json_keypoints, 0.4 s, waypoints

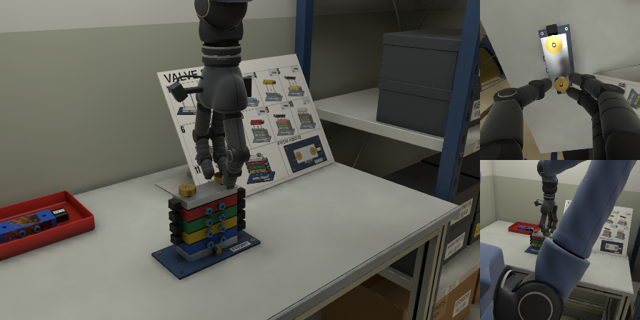R 628 -176 141, 0 1 -100, 92 -39 0, 28, tips 0 -26 176, 15 25 178, -15 25 178. Base. Camera 152 331 427, 61 -71 -36, -76 -65 0
{"arm": {"points": [627.4, -176.6, 261.2, 605.8, -166.5, 141.2, 650.1, -185.4, 141.3], "thumb": [0.0, -26.0, 176.2], "index": [15.2, 24.6, 177.9], "middle": [-15.2, 24.6, 178.1]}, "base": [0.0, 0.0, 0.000]}

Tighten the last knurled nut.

{"arm": {"points": [627.4, -176.7, 261.4, 609.6, -168.1, 141.3, 646.3, -184.1, 141.4], "thumb": [0.0, -22.0, 176.2], "index": [15.2, 19.6, 177.9], "middle": [-15.2, 19.6, 178.1]}, "base": [0.1, 0.2, 0.000]}
